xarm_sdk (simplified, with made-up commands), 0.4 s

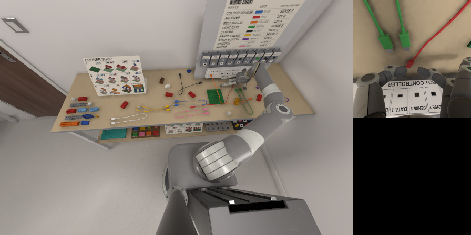R 746 -428 33, 44 4 -90, 6 100 7, 23, tips 0 -24 158, 30 122 159, 0 22 160, -30 125 156. Base. Head -4 62. Camera 4 152 828, 47 -3 -88, -7 -100 0
arm.set_servo_cartesian([746.4, -427.8, 32.7, 175.6, 25.8, 174.9])
arm.set_gripper_position(129)
arm.move_thumb(0.0, -24.5, 157.8)
arm.move_index(30.3, 122.3, 159.2)
arm.move_middle(0.0, 22.0, 159.9)
arm.move_ring(-30.3, 125.0, 156.5)
base.move(0.0, 0.0, 0.0)
head.move(-4.0, 61.9)

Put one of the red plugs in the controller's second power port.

arm.set_servo_cartesian([755.9, -428.0, 6.7, 175.6, 25.8, 172.9])
arm.move_thumb(0.0, -24.4, 157.9)
arm.move_index(30.3, 124.0, 157.3)
arm.move_ring(-30.3, 125.1, 155.9)
base.move(-0.2, 0.0, 0.0)
head.move(-3.9, 61.9)
